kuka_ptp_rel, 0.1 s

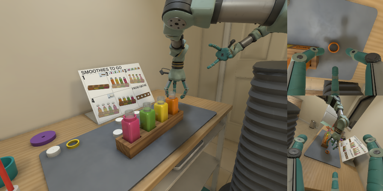R joints -49 114 18 110 10 65 119, 425 -223 288, 15 99 -8, 99 -15 1, 142, tips 0 -82 147, 71 41 147, -71 41 147. L joints 103 24 -120 98 -104 71 -4, 525 105 106, 8 -4 -100, 58 -81 8, 60, tips 0 38 146, 33 -19 146, -33 -19 146. Torso joints 369. Base. Camera 168 748 346, 65 -70 -31, -74 -67 -5

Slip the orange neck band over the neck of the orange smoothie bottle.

R: PTP_REL {A1 0.05, A2 -0.03, A3 -0.03, A4 0.04, A5 -0.01, A6 -0.03, A7 0.01}
L: PTP_REL {A1 -1.53, A2 -0.86, A3 -0.47, A4 -1.77, A5 0.21, A6 -0.05, A7 -1.42}
L: GRIP(60.3)
